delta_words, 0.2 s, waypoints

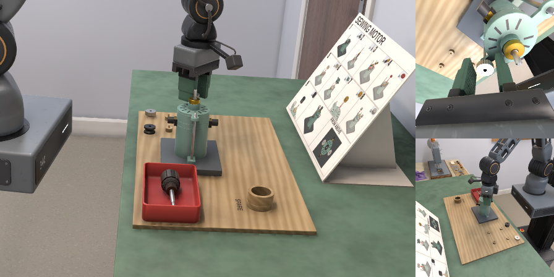R 11 470 1349, -1 100 0, -55 -1 -84, 33. Base. Camera 1409, 3 39 92, 100 -8 0

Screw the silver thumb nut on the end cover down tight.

R up 1 ccw 30 B500500500
